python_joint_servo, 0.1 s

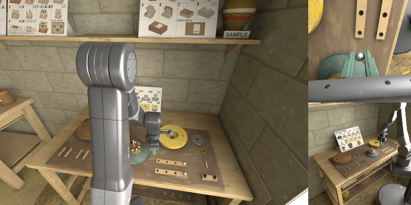R joints 40 30 110 -1 40 81, 298 -283 115, -1 0 -100, -87 50 1, 17. Torso joints 468. Base. Camera -93 -48 730, 72 -44 -54, -52 -85 0
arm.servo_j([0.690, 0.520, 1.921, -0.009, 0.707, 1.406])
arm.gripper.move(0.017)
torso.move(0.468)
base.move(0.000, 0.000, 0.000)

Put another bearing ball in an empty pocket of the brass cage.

arm.servo_j([0.570, 0.499, 1.863, -0.001, 0.778, 1.590])
arm.gripper.move(0.012)
base.move(0.000, 0.000, 0.001)
